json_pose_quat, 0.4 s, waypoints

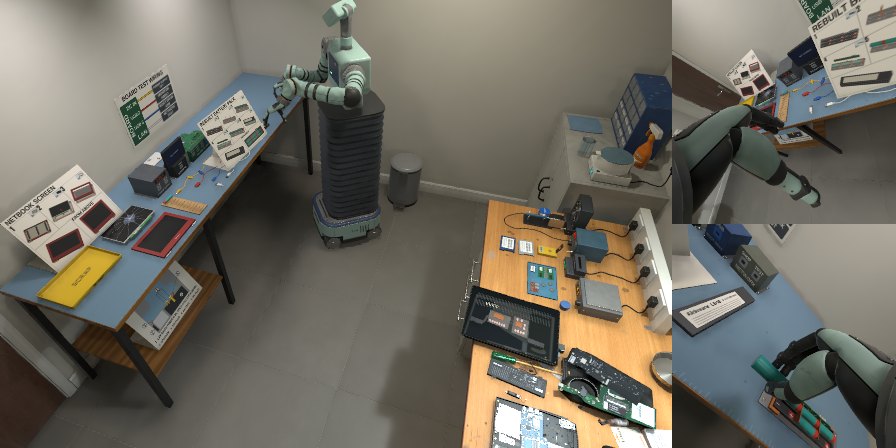R 348 -316 136, 0 0 -100, 81 -59 0, 14, tips 13 24 105, 20 51 106, 6 51 104. L 479 342 344, 0 0 -100, -100 0 0, 81, tips 13 10 103, 18 -89 104, 3 -89 105. Base. Camera 711 2176 1413, -20 -69 -70, -96 29 -2
{"right": {"position": [0.348, -0.316, 0.136], "rotation": [0.000, 0.891, 0.453, 0.000], "gripper": 0.014, "thumb": [0.013, 0.024, 0.105], "index": [0.020, 0.051, 0.106], "middle": [0.006, 0.051, 0.104]}, "left": {"position": [0.479, 0.342, 0.344], "rotation": [0.000, -0.707, 0.707, 0.001], "gripper": 0.081, "thumb": [0.013, 0.010, 0.103], "index": [0.018, -0.089, 0.104], "middle": [0.003, -0.089, 0.105]}, "base": [0.000, 0.000, 0.000]}

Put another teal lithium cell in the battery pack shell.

{"right": {"position": [0.348, -0.315, 0.137], "rotation": [0.001, 0.891, 0.453, -0.001], "gripper": 0.000, "thumb": [0.013, 0.031, 0.103], "index": [0.019, 0.048, 0.104], "middle": [0.005, 0.049, 0.104]}, "left": {"position": [0.479, 0.343, 0.344], "rotation": [0.000, -0.707, 0.707, 0.000]}, "base": [-0.028, -0.040, 0.000]}
